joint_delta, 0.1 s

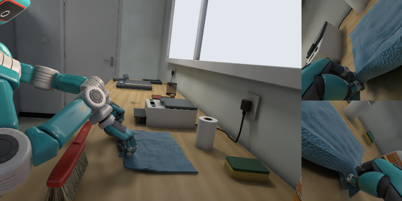R joints -21 52 31 134 26 -94 59, 263 -349 34, 4 -5 -100, 67 -74 7, 0, tips 12 38 80, 10 48 82, 2 45 82, -8 42 80, -19 44 72. L joints 80 -22 -84 56 36 -68 60, 380 -193 36, 7 -3 -100, -91 40 -7, 0, tips 10 -24 83, 14 -34 83, 2 -34 83, -8 -27 79, -18 -30 72. Torso joints 323. Camera -61 -677 287, 77 60 -22, 63 -77 9

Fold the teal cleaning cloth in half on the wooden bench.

R612588450456578482500500t508533465i503477491m501488495r500498499l500500500 L582499486473579483519499t508458462i497526482m502514491r502504498l500500500
